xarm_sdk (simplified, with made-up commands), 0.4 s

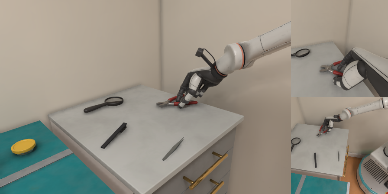R 588 460 23, -3 54 -84, 100 7 1, 17, tips 21 38 177, 22 92 178, 9 61 103, -14 58 92, -30 56 83. Camera -219 565 364, 93 5 -37, 3 -100 -4
arm.set_servo_cartesian([588.0, 459.5, 22.5, 179.5, -32.9, 94.1])
arm.set_gripper_position(106)
arm.move_thumb(21.0, 38.2, 176.9)
arm.move_index(21.8, 92.0, 178.4)
arm.move_middle(8.7, 61.1, 102.8)
arm.move_ring(-14.4, 57.7, 92.1)
arm.move_little(-30.4, 56.0, 83.2)

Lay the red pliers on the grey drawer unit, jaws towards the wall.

arm.set_servo_cartesian([588.7, 459.0, 39.9, 179.4, -32.9, 94.2])
arm.set_gripper_position(119)
arm.move_thumb(21.2, 37.8, 176.0)
arm.move_index(20.8, 94.9, 178.4)
arm.move_middle(8.7, 62.1, 105.8)
arm.move_ring(-14.4, 56.7, 94.1)
arm.move_little(-30.3, 55.0, 85.2)
